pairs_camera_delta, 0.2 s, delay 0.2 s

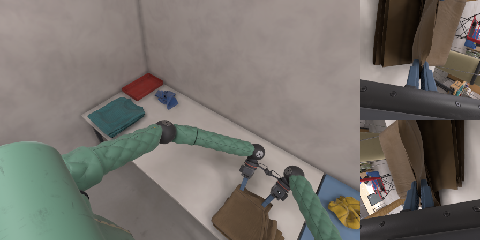R 432 429 998, -57 78 24, 47 8 88, 7. L 337 366 1055, -32 94 9, -48 -8 -88, 6. Base. Camera 1124, 0 -68 -73

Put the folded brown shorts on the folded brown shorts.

R: position x=+2 y=+3 z=+4 rotation rx=-0.3 ry=-0.3 rz=+0.3 grip=+1 | L: position x=+2 y=+2 z=+5 rotation rx=-0.2 ry=-0.2 rz=+0.2 grip=-1
